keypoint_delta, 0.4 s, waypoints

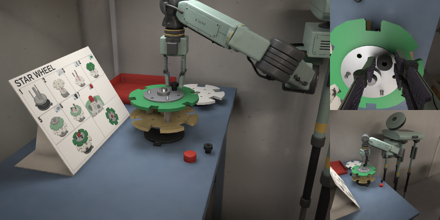R 27 341 1045, 0 100 0, 98 0 -20, 33. Base. Camera 1380, -1 39 92, 100 1 0

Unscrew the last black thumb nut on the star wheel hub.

R500500500537500525463500474
